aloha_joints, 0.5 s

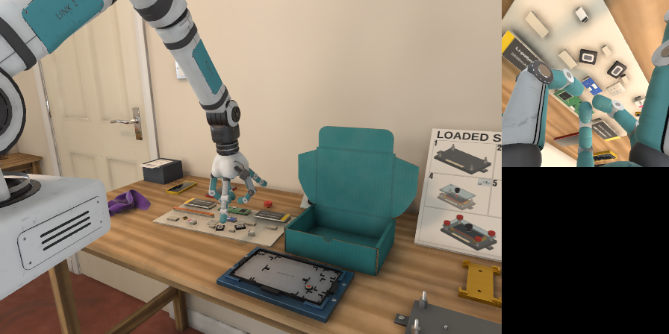R joints 9 48 94 -1 31 -87, 658 -93 78, 13 -3 -99, 19 98 0, 18, tips 0 -17 133, 113 -36 129, 10 14 133, -10 13 133, -110 -35 132. Torso joints 742. Base. Camera -210 -449 442, 91 32 -27, 32 -95 -4
[0.154, 0.829, 1.634, -0.009, 0.545, -1.526, 0.11, 0.000, -0.017, 0.133, 0.113, -0.036, 0.129, 0.010, 0.014, 0.133, -0.010, 0.013, 0.133, -0.110, -0.035, 0.132, 0.742, 0.000, 0.000, 0.000]

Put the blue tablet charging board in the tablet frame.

[0.099, 1.016, 1.363, 0.005, 0.755, -1.512, 0.11, 0.000, -0.017, 0.133, 0.113, -0.036, 0.129, 0.010, 0.014, 0.133, -0.010, 0.014, 0.133, -0.113, -0.037, 0.128, 0.742, 0.000, 0.000, 0.000]
